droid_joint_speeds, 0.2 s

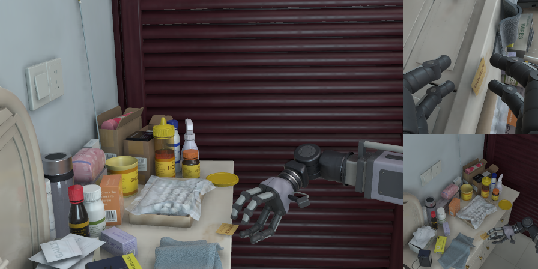R joints 76 3 12 63 -76 -83, 390 -488 565, 90 -3 -44, 44 -2 90, 45, tips 18 -31 146, 18 31 146, -18 31 147, -18 -30 147. Torso joints 343. Camera 1114 213 1069, -62 -73 -27, -76 65 -2

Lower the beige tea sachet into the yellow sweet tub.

[-0.02, 0.002, 0.002, 0.00, 0.02, 0.01, 0.66, 0.000, 0.010, 0.000, 0.000, -0.009, 0.000, 0.000, -0.013, -0.003, 0.000, 0.015, 0.000, 0.001]
